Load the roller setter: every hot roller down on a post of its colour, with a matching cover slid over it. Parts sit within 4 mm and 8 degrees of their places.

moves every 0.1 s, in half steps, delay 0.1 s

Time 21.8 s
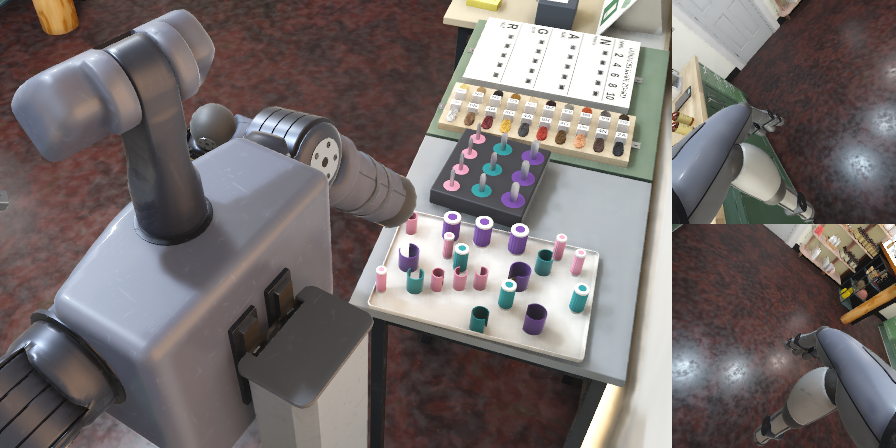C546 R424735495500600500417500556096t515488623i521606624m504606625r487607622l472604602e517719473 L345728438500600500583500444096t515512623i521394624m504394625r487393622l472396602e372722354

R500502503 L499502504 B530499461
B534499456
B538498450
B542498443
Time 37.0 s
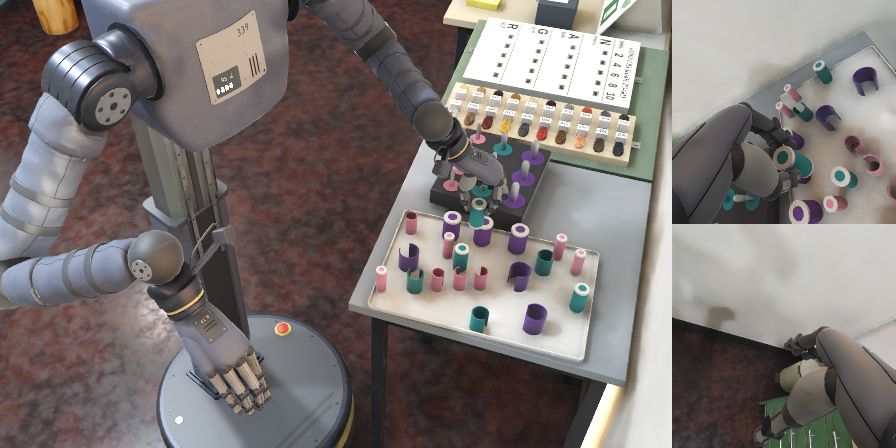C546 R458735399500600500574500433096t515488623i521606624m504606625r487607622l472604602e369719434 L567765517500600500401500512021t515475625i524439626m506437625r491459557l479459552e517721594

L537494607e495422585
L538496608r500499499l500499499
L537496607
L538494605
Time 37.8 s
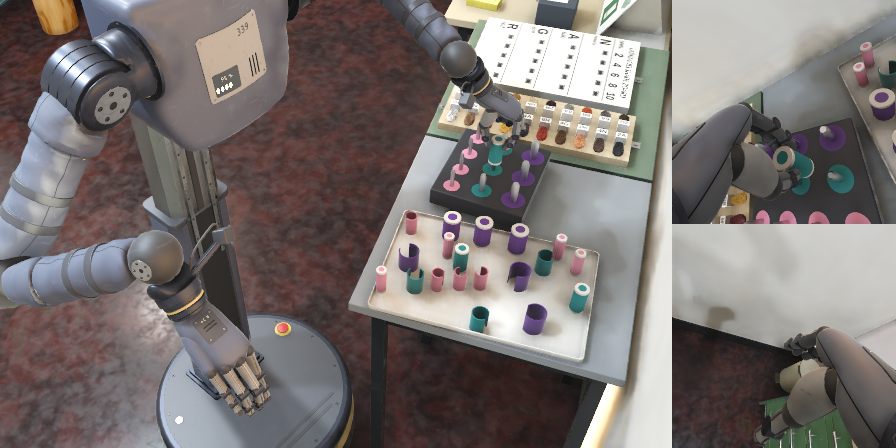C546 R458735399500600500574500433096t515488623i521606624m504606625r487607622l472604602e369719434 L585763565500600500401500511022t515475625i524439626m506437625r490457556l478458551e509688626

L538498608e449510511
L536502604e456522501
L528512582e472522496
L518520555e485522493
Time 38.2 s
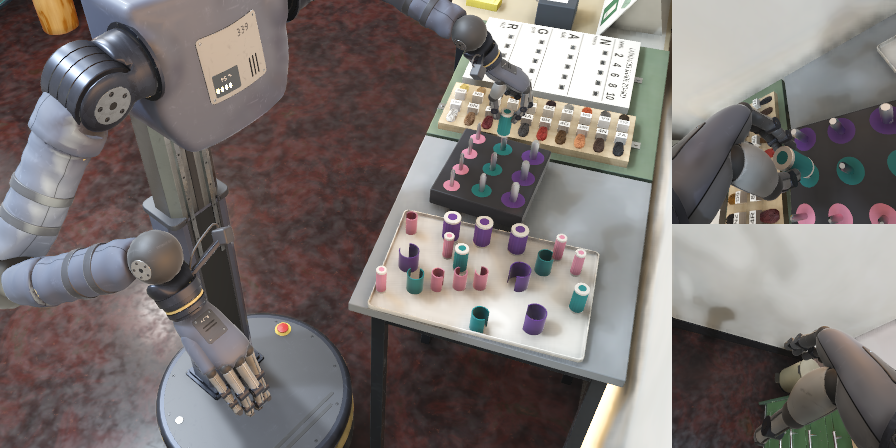C546 R458735399500600500574500433096t515488623i521606624m504606625r487607622l472604602e369719434 L592764587500600500401500511022t515475625i524439626m506437625r490457556l478458551e501691627

L509514527e492516494
Lt503487497i498509497
L500500500
hold
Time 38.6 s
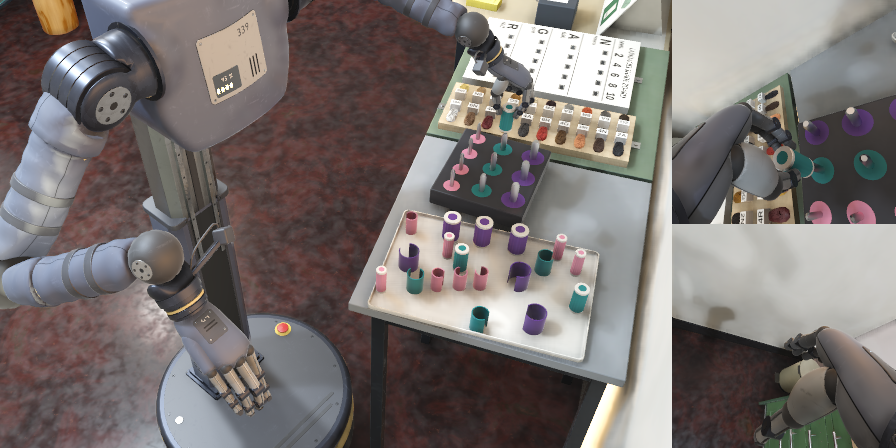C546 R458735399500600500574500433096t515488623i521606624m504606625r487607622l472604602e369719434 L593765590500600500401500511022t515475625i524439626m506437625r490457556l478458551e500693626

hold
L501506498496500499500
L502512497491500498500
L501516496
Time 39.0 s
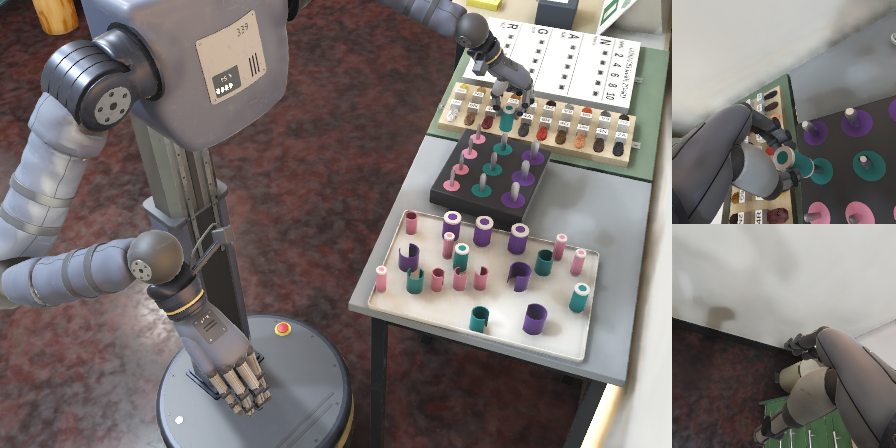C546 R458735399500600500574500433096t515488623i521606624m504606625r487607622l472604602e369719434 L593766590500600498401500511022t515475625i524439626m506437625r490457556l478458551e500693626

L500518497497500500500
L500524500
L500528500
L500534500
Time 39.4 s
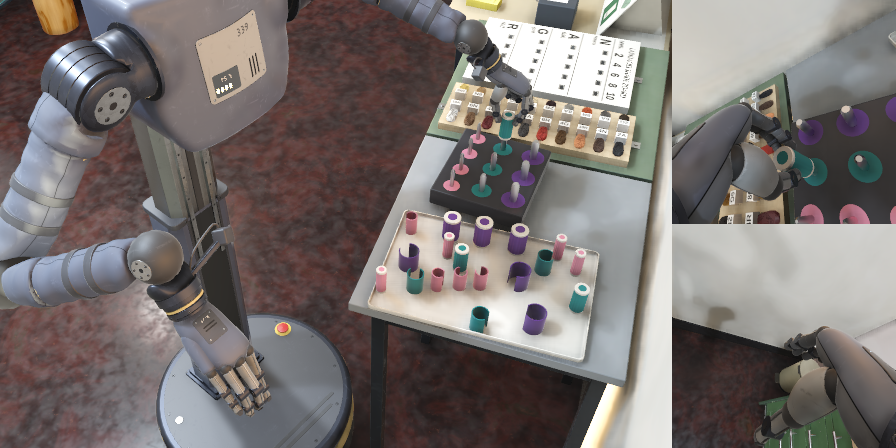C546 R458735399500600500574500433096t515488623i521606624m504606625r487607622l472604602e369719434 L594771589500600496401501511022t515475625i524439626m506437625r490457556l478458551e500695625

L500540500
L500538500
L500530500
L499518502
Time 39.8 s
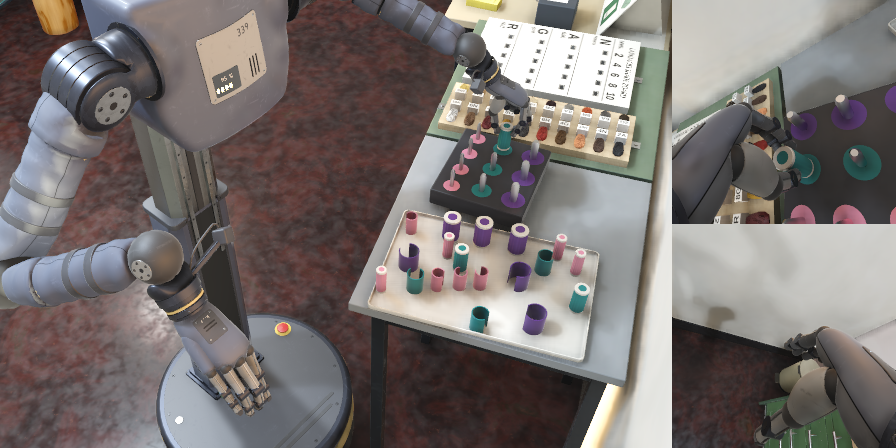C546 R458735399500600500574500433096t515488623i521606624m504606625r487607622l472604602e369719434 L594780589500600496401501511022t515475625i524439626m506437625r490457556l478458551e501700622

hold
hold
hold
L500500500500502500500t502490498i499507498m500502499
L500500500500504500500t501497500i500502500m500501500
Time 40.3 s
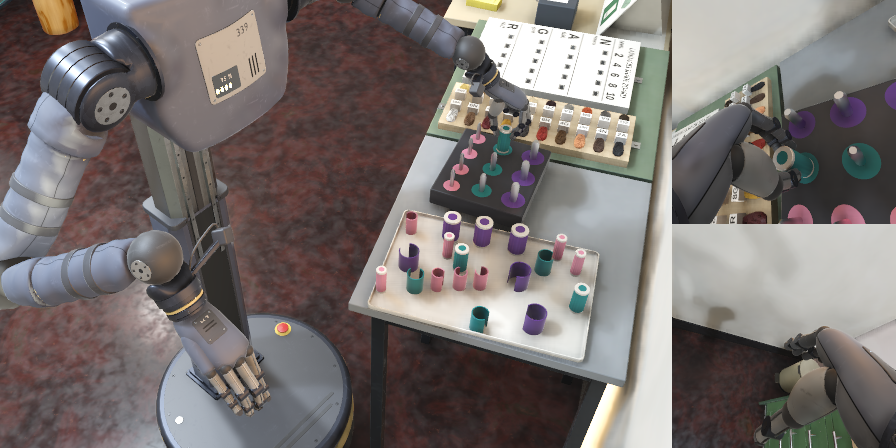C546 R458735399500600500574500433096t515488623i521606624m504606625r487607622l472604602e369719434 L594780589500600496401501511022t515475625i524439626m506437625r490457556l478458551e501700622

L500500500500504500500t500501500i500499500m500499500
L500498500t500502500i500498500m500498500
L500496500t500503500i499497500m500497500
L501490498t500504500i500496500m500496500
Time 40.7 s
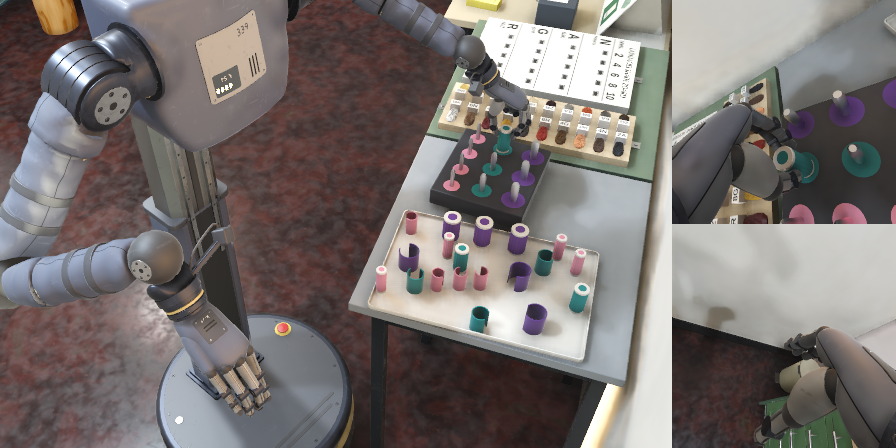C546 R458735399500600500574500433096t515488623i521606624m504606625r487607622l472604602e369719434 L593780590500600496401501514025t515477625i525437626m506436625r490457556l478458551e502699623

L501474498t500510499i500485499m500488500r500500503l500502504
L499460494t500513499i500482499m500484500r500501504l500501503
L497456468t500508500r500502507l501502506
L497462435502500501500r500501504l500501503
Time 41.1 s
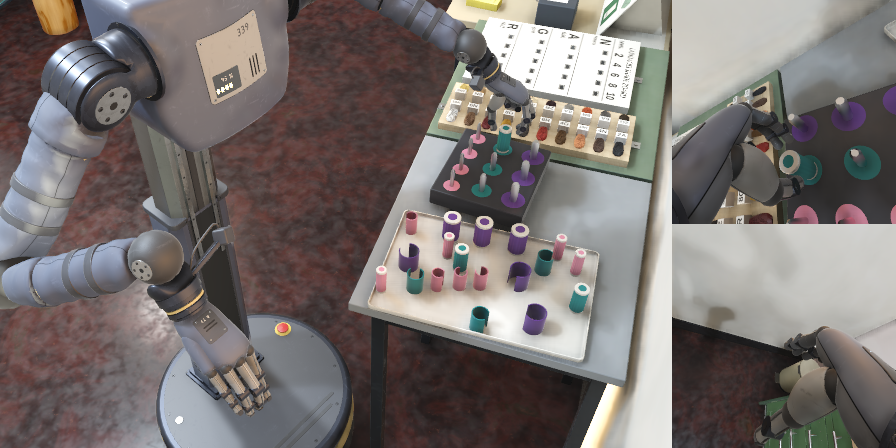C546 R458735399500600500574500433096t515488623i521606624m504606625r487607622l472604602e369719434 L594775589500600496401501513047t515486624i524424626m506424625r490458559l478459553e501697624

L497484412r500499503l500500503
L499508400r500500502l500500502
L497520396503498500500r500500502
L497520396
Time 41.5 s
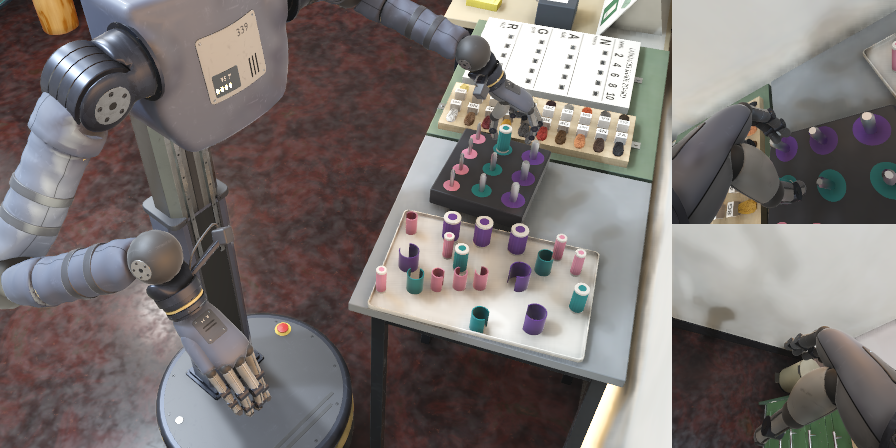C546 R458735399500600500574500433096t515488623i521606624m504606625r487607622l472604602e369719434 L593771572500600497401500513057t515489625i524417625m506417625r490458564l478460557e503704619

L497520396r500501501l501500501
L495520398500500500500r500501501
L495520398r500501501
L497520396502500501500e524546430
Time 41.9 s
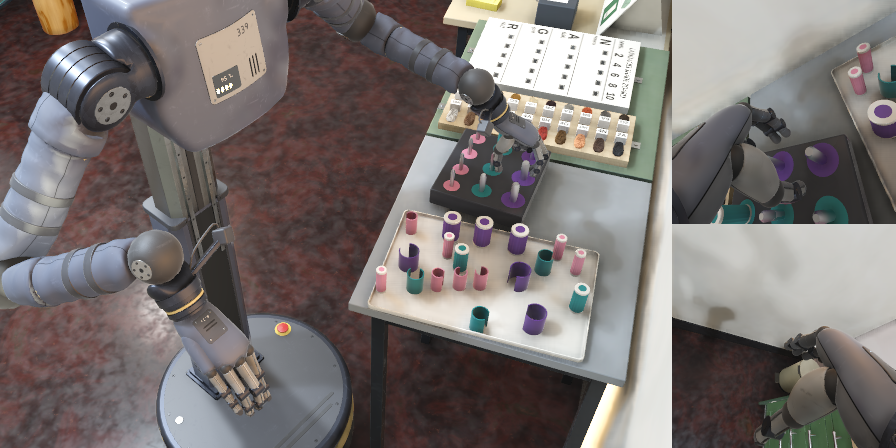C546 R458735399500600500574500433096t515488623i521606624m504606625r487607622l472604602e369719434 L592776550500600498401500512057t515489625i524417625m506417625r490460565l479461559e507717606

L497520396e523542424
L496520401e517540422
L495516418501498498500e511532433
L498510440
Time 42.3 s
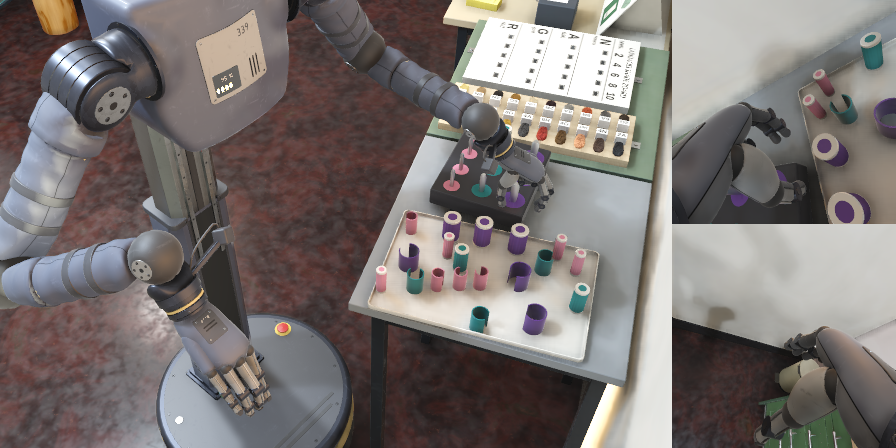C546 R458735399500600500574500433096t515488623i521606624m504606625r487607622l472604602e369719434 L591781525500600499401500512057t515489625i524417625m506417625r490460566l479460559e512728586

L499506469500500500500
hold
hold
hold
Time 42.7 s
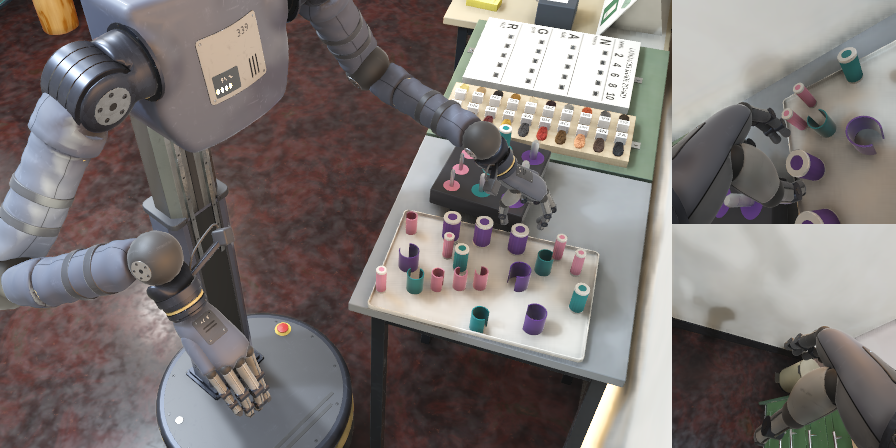C546 R458735399500600500574500433096t515488623i521606624m504606625r487607622l472604602e369719434 L591782519500600500401500512057t515489625i524417625m506417625r490460566l479460559e513729583

hold
hold
L500522500t500495500i499505500m500505500
L500542500
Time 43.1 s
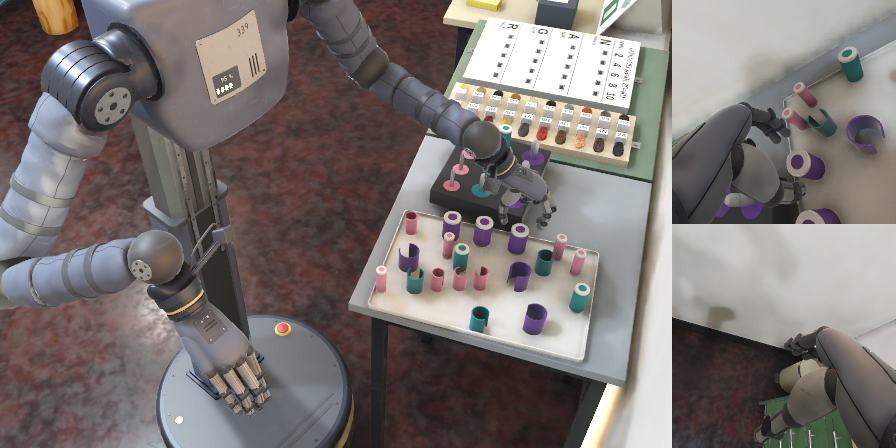C546 R458735399500600500574500433096t515488623i521606624m504606625r487607622l472604602e369719434 L591782520500600500401500512057t515489625i524417625m506417625r490460566l479460559e513729583

L500544500i500505500m500505500
L500534500t500496500i500505500m500505500
L500520500t500496500i500505500m500505500
Lt500496500i500505500m500505500
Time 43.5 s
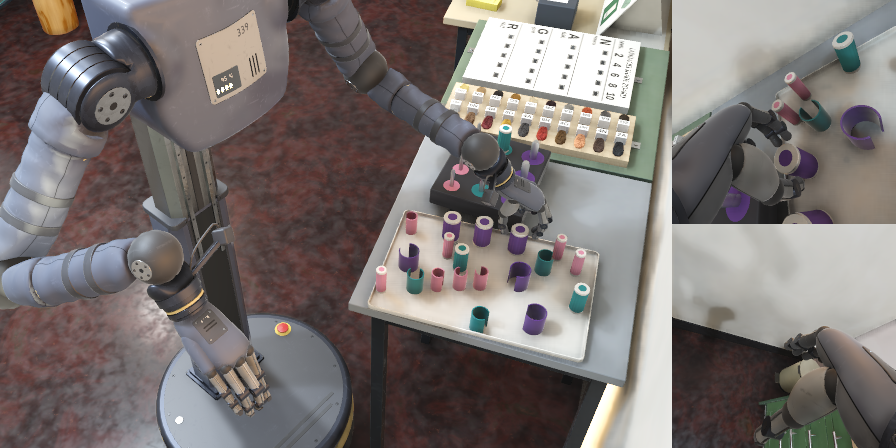C546 R458735399500600500574500433096t515488623i521606624m504606625r487607622l472604602e369719434 L591790520500600500401500512045t515484625i524424625m506424625r490460566l479460559e511730581

Lt500496500i500505500m500505500
Lt500495500i500504500m500505500
Lt500495500i500504500m500505500
Lt500495500i500505500m500505500
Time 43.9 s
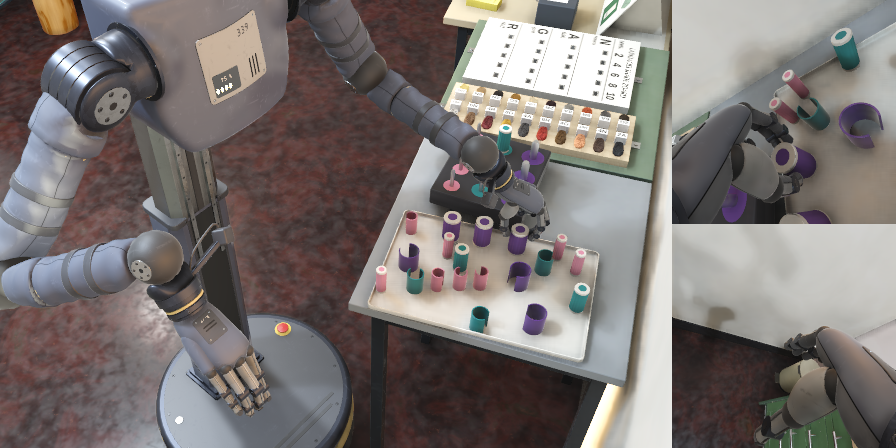C546 R458735399500600500574500433096t515488623i521606624m504606625r487607622l472604602e369719434 L591791520500600500401500512034t515479625i524430625m506430625r490460566l479460559e511730581

Lt500498499i500501500m500501499
L499498502t500493498i500501499m500502498r500500499
L499482502t501488497i499503499m500504498r500500497l500500498
L500460500t501487498i499505499m500506499
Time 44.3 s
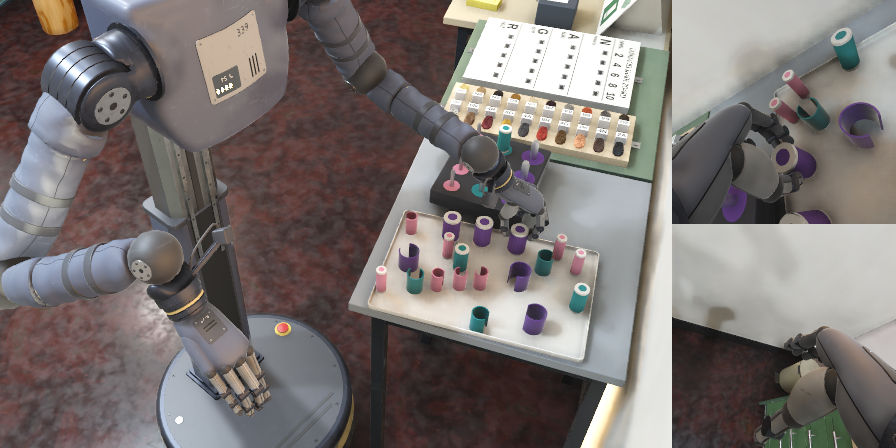C546 R458735399500600500574500433096t515488623i521606624m504606625r487607622l472604602e369719434 L591791520500600500401500512032t515478624i524431625m506431625r490460566l479460559e511730581

L504432505m500506498r500500497l501500497
L505412516t500489498r500500497
L511412541r500500497l501499498
L520424566r500500497l500500498
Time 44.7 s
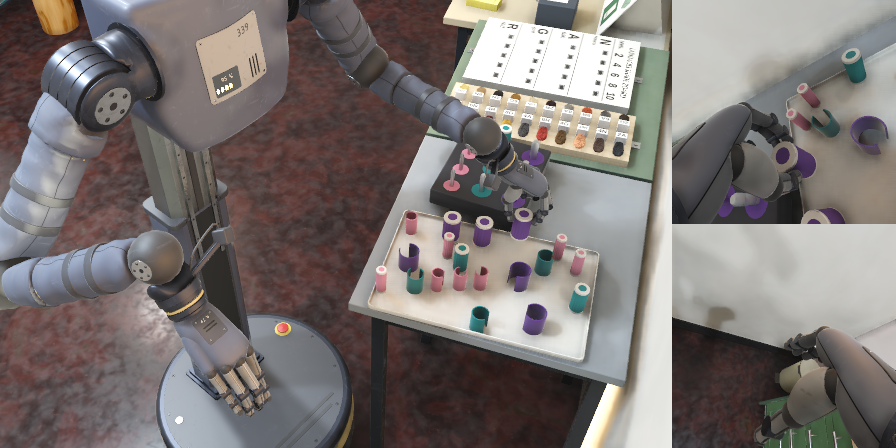C546 R458735399500600500574500433096t515488623i521606624m504606625r487607622l472604602e369719434 L591778521500600500401500512030t515477624i523431625m507432625r490460562l479460556e513728585

L526446588e512454570
L531466600r500499497l500500498
L532484606
L531494607
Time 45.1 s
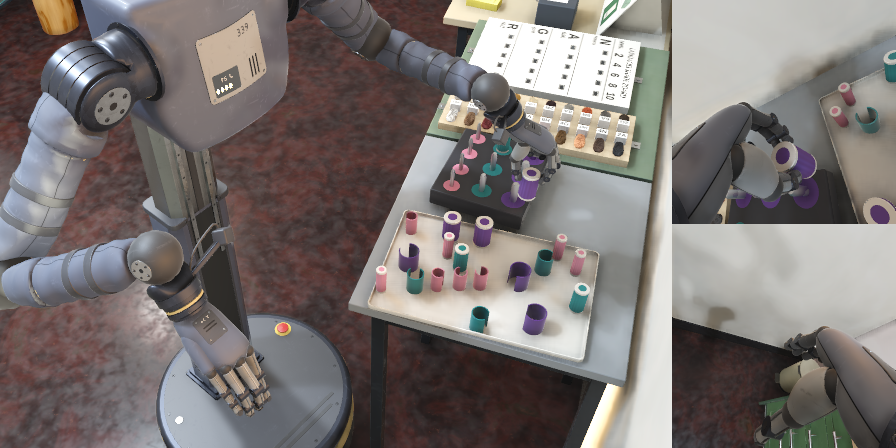C546 R458735399500600500574500433096t515488623i521606624m504606625r487607622l472604602e369719434 L597765539500600500401500512030t515477624i523431625m507432625r491460559l479460554e515719599

L531500607r499499499l500499498
L533500608
L533502608
L532502603r500499499l500499499
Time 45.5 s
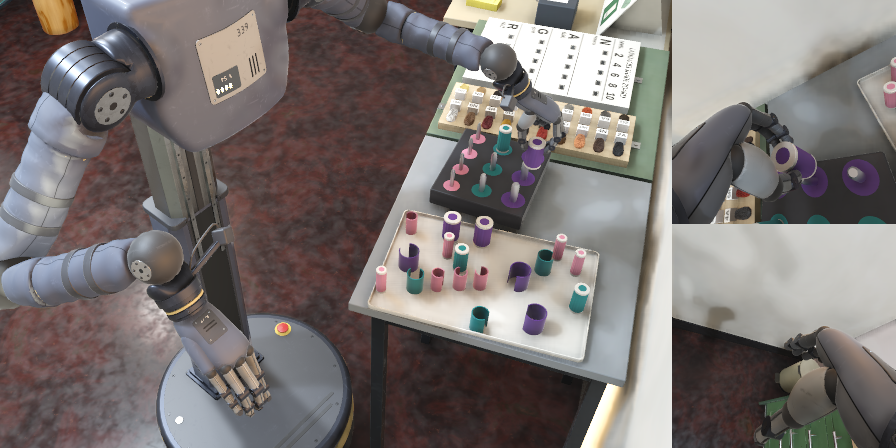C546 R458735399500600500574500433096t515488623i521606624m504606625r487607622l472604602e369719434 L604765565500600499401500512030t515477624i523431625m507432625r490459557l478459551e512708612

L525502585
L518500562
L509500535
hold
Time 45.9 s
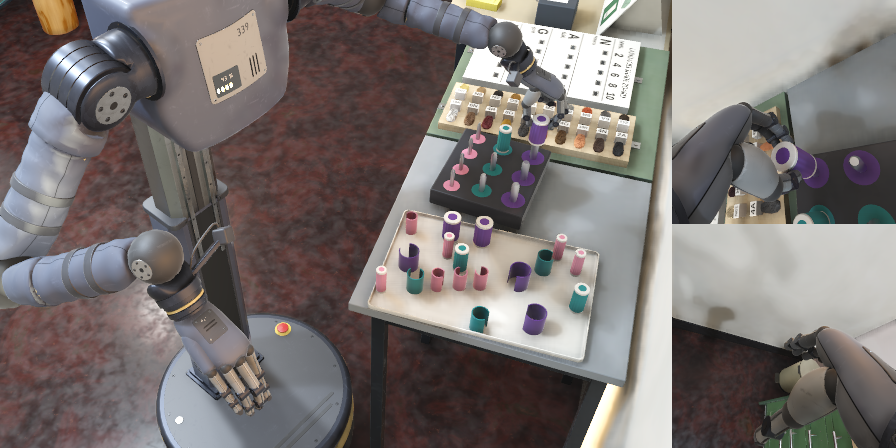C546 R458735399500600500574500433096t515488623i521606624m504606625r487607622l472604602e369719434 L609765581500600499401500512030t515477624i523431625m507432625r490458556l478458551e512703616

hold
hold
hold
hold
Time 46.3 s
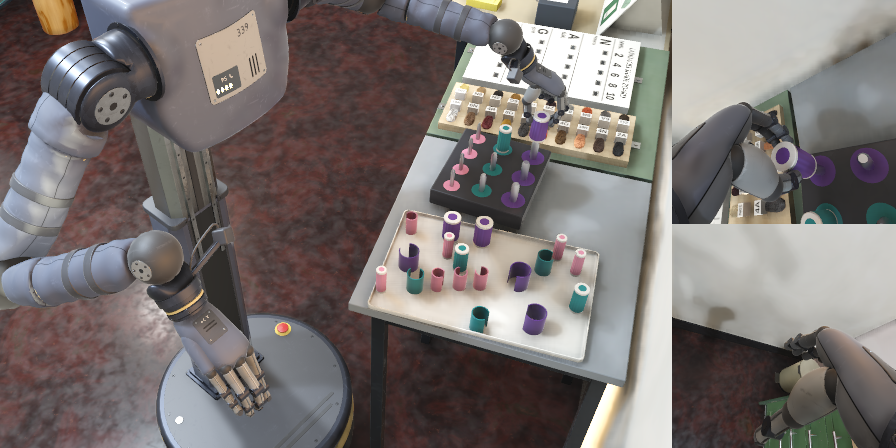C546 R458735399500600500574500433096t515488623i521606624m504606625r487607622l472604602e369719434 L609765582500600500401500512030t515477624i523431625m507432625r490458556l478458551e512704616

L500508500497500500500
L500514500496500499500
L500518500496500499500
L500518500
